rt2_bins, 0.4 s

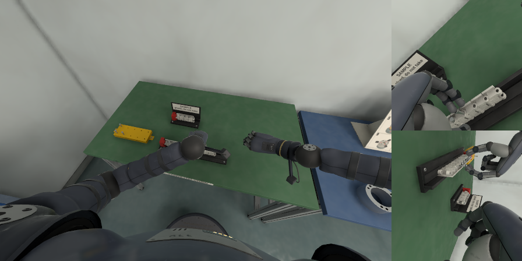R 493 -201 111, 77 6 -64, -7 100 0, 25, tips 15 19 124, 15 74 125, 7 44 74, -10 40 66, -22 39 59. L 438 22 87, 3 4 -100, -99 12 -2, 25, tips 15 -27 124, 24 -67 125, 6 -66 124, -10 -40 66, -21 -39 59. Base. Head 7 54. Camera 123 8 651, 59 7 -80, 12 -99 0

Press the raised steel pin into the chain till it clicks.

0 128 128 128 128 128 128 189 128 128 128 128 128 128 128 128 128 128 128 128 128 128 128 128 128 117 128 128 128 186 128 128 128 128 128 128 128 127 129 128 128 128 128 128 128 128 128 128 128 128
